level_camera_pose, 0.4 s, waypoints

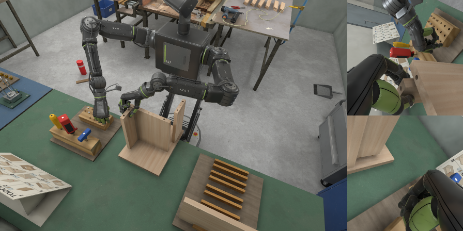R -321 880 667, 4 100 0, 10 -1 -99, 0, tips 21 44 80, 17 47 124, 6 44 75, -10 40 66, -22 39 60. L -174 694 576, -27 84 -47, 90 5 -43, 13, tips 14 -31 124, 24 -58 125, 6 -59 125, -11 -43 55, -22 -42 50. Base. Camera 1778, 4 77 64, 100 -6 0
R420720417504600500510499401000t500500500i500500500m500500500r500500500l500500500 L456673394473584453590505457013t500500500i500500500m500500500r500500500l500500500 B500500500

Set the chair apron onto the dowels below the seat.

Ri499501500 L457676394474585453590503456015t500502500i500498500m500498500
